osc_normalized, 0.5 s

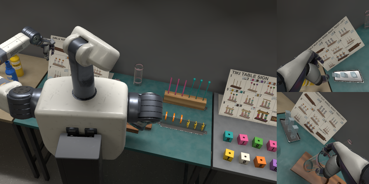R 475 72 173, 0 0 -100, 99 -13 0, 51, tips 15 12 125, 24 78 126, 7 77 125, -11 42 56, -22 42 51. L 650 303 313, 0 0 -100, -97 25 0, 27, tips 15 -18 124, 15 -76 126, 6 -43 75, -10 -40 66, -21 -39 59. Base. Camera -574 -132 1281, 70 -5 -71, 0 -100 7

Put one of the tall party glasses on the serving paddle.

[0.002, 0.000, -0.078, 0.000, 0.000, 0.000, 0.24, 0.000, 0.000, 0.000, 0.000, 0.000, 0.000, 0.000, 0.000, 0.000, 0.000, 0.000, 0.000, 0.000, 0.000, 0.000, 0.000, 0.000, 0.000, 0.000, 0.000, 0.000, 0.45, 0.000, 0.000, 0.000, 0.000, 0.000, 0.000, 0.000, 0.000, 0.000, 0.000, 0.000, 0.000, 0.000, 0.000, 0.000, 0.000, 0.000, 0.000]
